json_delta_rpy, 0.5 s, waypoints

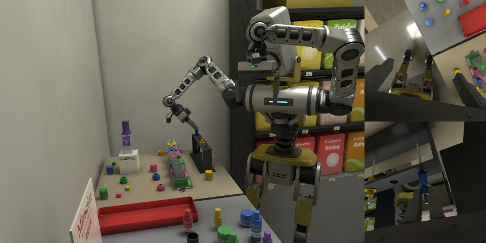R 6 -458 990, -34 59 -73, -87 -50 0, 13. L 404 -10 1237, 0 0 -100, 0 -100 0, 110. Base. Camera 1290 244 1395, -83 -51 -24, -51 86 -5

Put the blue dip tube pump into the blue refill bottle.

{"right": {"position": {"x": 18.0, "y": -4.0, "z": 97.3}, "rotation": {"roll": 0.3, "pitch": 0.0, "yaw": -1.9}, "grip": 0.08}, "left": {"position": {"x": 0.0, "y": 0.4, "z": 0.0}}}
